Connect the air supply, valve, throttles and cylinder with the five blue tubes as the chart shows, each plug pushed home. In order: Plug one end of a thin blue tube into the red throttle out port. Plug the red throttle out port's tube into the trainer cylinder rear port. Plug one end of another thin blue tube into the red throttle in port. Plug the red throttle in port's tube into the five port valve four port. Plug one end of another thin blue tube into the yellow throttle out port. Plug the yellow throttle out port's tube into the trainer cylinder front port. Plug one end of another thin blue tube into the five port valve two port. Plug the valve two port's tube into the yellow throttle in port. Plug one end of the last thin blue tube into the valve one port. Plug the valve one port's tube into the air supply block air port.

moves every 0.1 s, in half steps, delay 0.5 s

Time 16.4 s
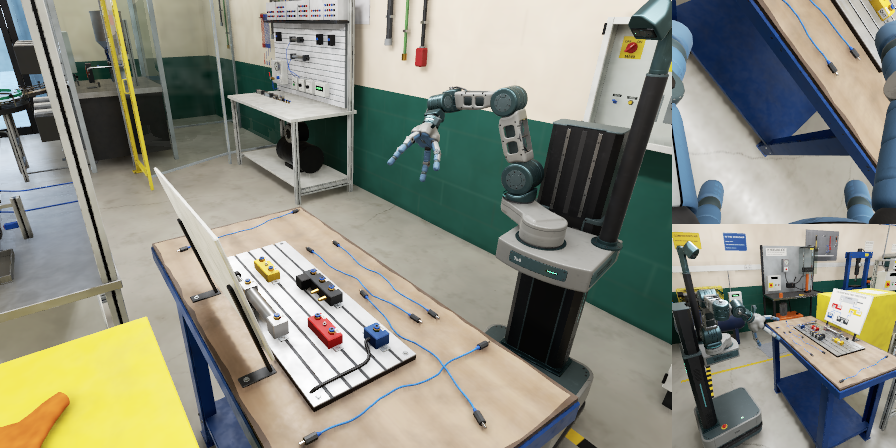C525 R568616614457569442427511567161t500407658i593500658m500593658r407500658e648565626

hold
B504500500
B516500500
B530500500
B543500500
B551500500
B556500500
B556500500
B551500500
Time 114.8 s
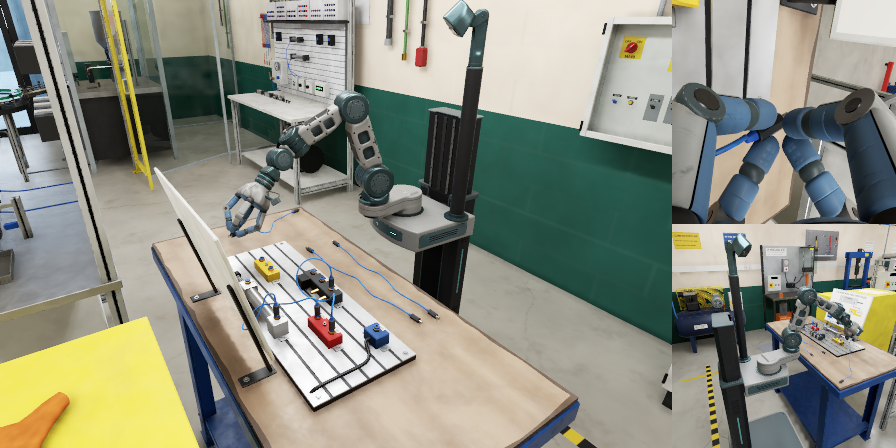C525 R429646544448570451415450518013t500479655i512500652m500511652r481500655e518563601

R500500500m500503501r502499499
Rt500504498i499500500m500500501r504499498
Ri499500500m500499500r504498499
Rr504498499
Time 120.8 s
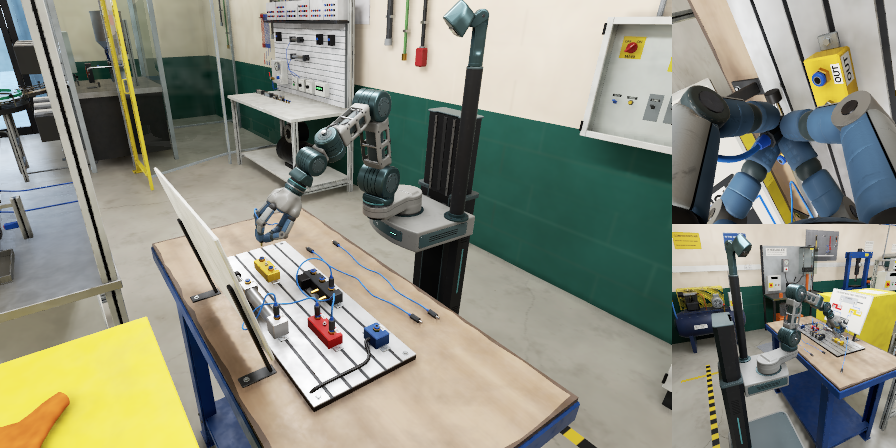C525 R447646531447581475578536450007t500482655i510500651m500508651r484500655e528562593

hold
hold
R494512512498500498500
R489526522496500496500
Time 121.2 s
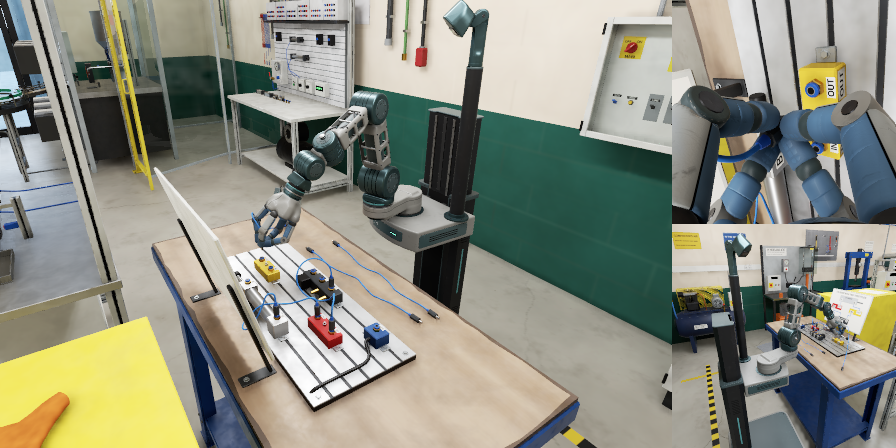C525 R447647530448582478581540457007t500482655i510500652m500508651r484500655e526563591

R490530518
R496524506
R500518500
R500512502
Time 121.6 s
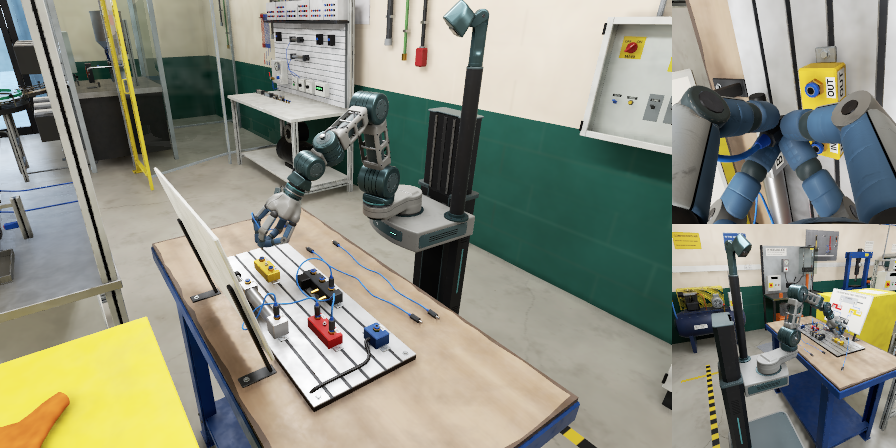C525 R446648531448583478581540457007t500482655i510500652m500508651r484500655e525563591

R500510502
R502512500
R500514500
R500516500
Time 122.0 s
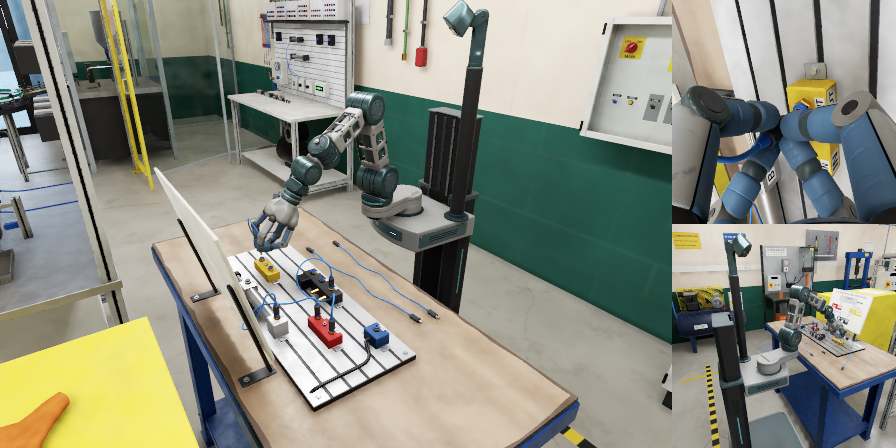C525 R445654533449583477582538456007t500482655i510500652m500508651r484500655e523563591

R500514500t500526483i470500476m500471477r538500470
Rt500529480i467500471m500468471r542500464
Rt500532477i463500466m500465467r545500459
hold
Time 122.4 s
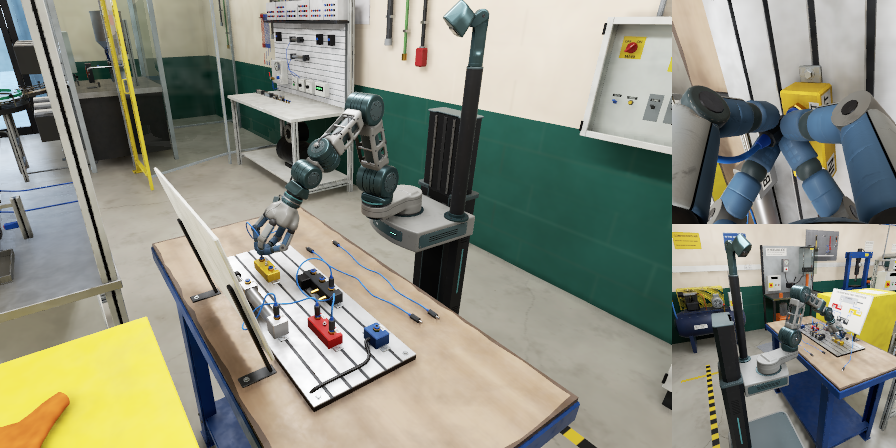C525 R445656533449583477581538456007t500482655i510500652m500508651r484500655e522564590

R500510500m500465467
R500516500502500498500
R500524500504500496500
R502530500
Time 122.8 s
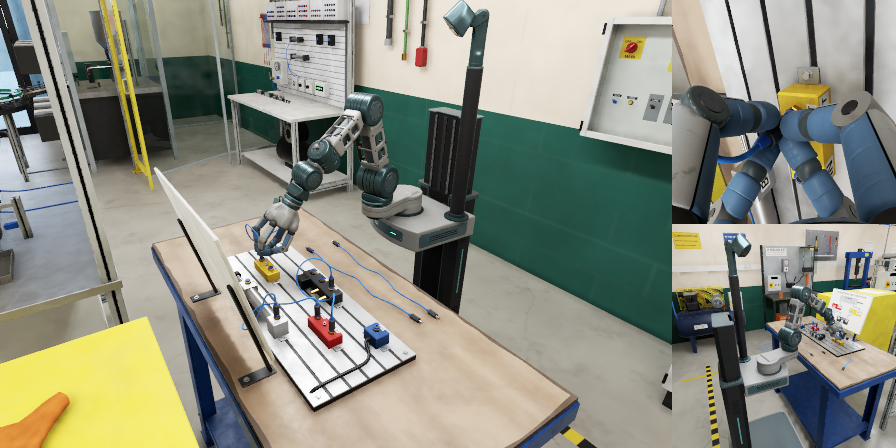C525 R445657533449583477581538456007t500482655i509500651m500508651r484500655e522564590

R502536500
R502528500502498496500
hold
R502528500
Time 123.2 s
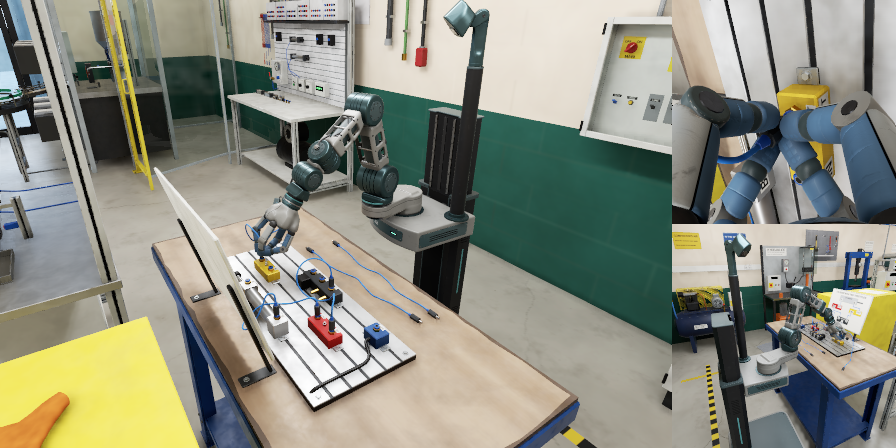C525 R445658533449583477581538456006t500482655i509500651m500508651r484500655e521564589

hold
hold
R502522500
R500514500t500525484i471500476m500472477r537500472
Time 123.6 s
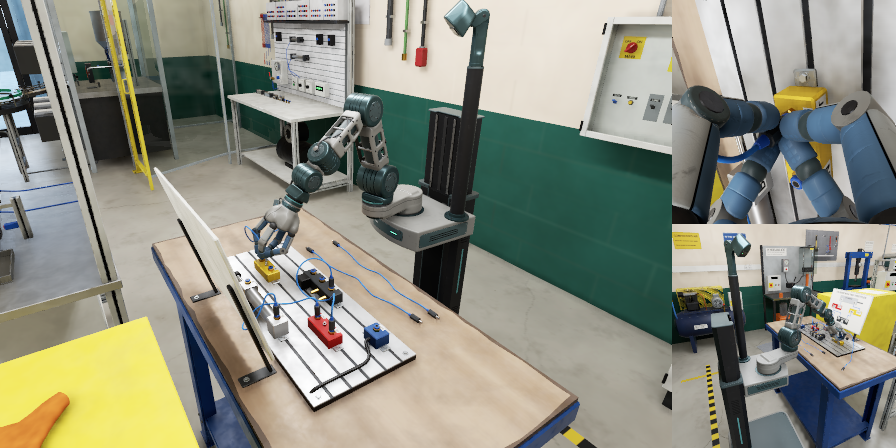C525 R445658533449583477581538456006t500482655i509500651m500508651r484500655e521564589

R500506500t500509495i489500493m500490493r514500492
R500502500t500499500i501500500m500501500r499500500
R500500500t500497500i503500500m500503500r497500500
Rt500497500i503500500m500503500r497500500
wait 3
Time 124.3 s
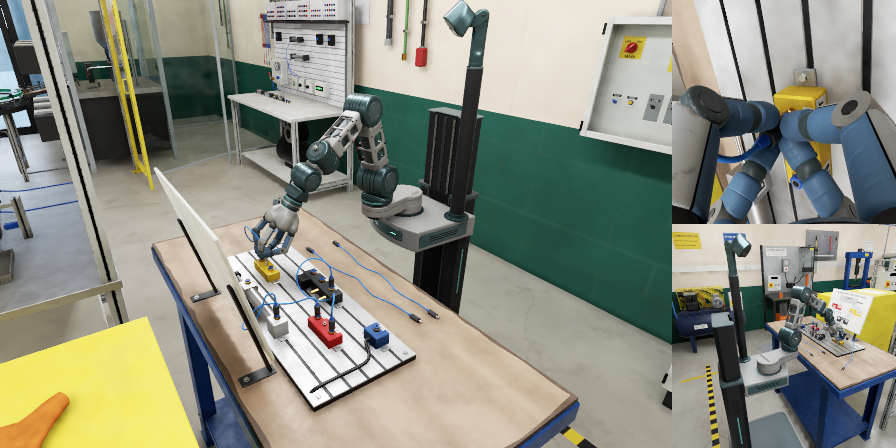C525 R445658533450584478582538457008t500481655i510500652m500509651r483500655e521564589

R510482504500502500500t500496500i506500501m500507501r495500500
R520462511502504500500t500494501i510500503m500512504r493500501
R528444515500514498500t500495502i512500504m500513505r493500502
R528438517496526496500t500497502i510500504m500511505r495500502e550490513
R522438517490540496500t500498501i507500503m500507503r496500501e546492507
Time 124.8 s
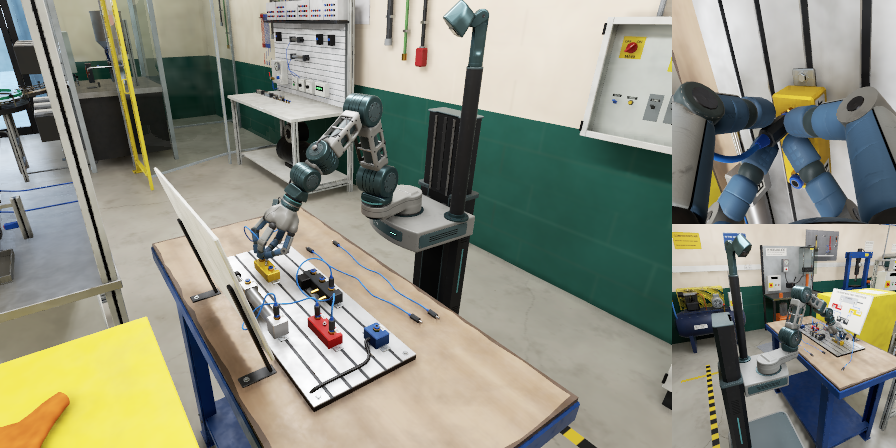C525 R445658533450584478582537457015t500478655i514500652m500512651r480500655e521564589

R516442516484550496500m500505501
R506448518478558495500i503500501
R501454520476562495500m500502500
R499460520476562495500
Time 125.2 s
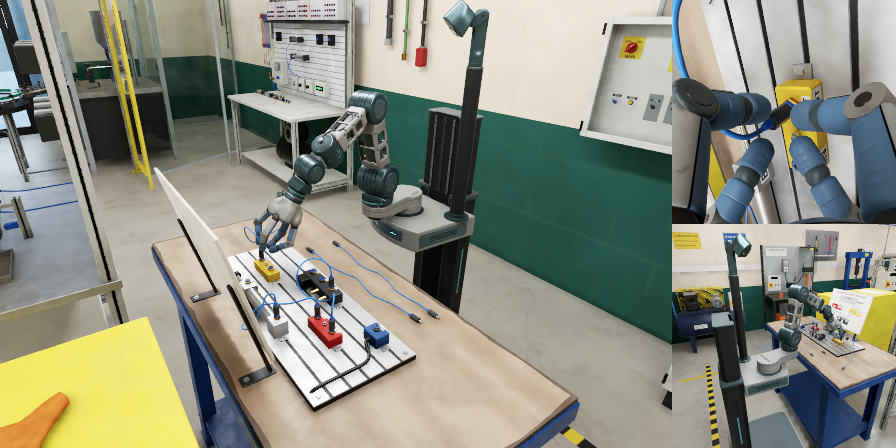C525 R449649536450584481579536451032t500472657i523500655m500523655r474500657e529562593

R495466524476562497500
R493472530476562497500
R491476536476562497500
R491480540478562499500
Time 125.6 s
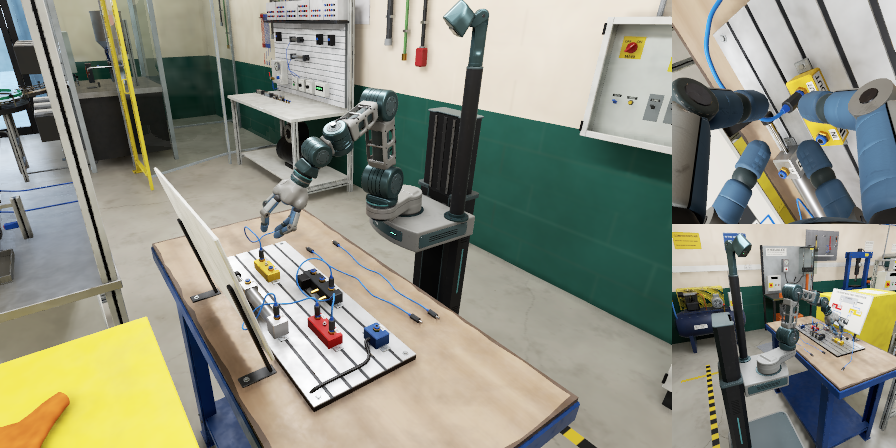C525 R452637540447584489556525421039t500471657i529500657m500529657r471500657e535561594

R491484544480564499500
R491488548480564499500
R491490552480562499500
R491492556482562500500
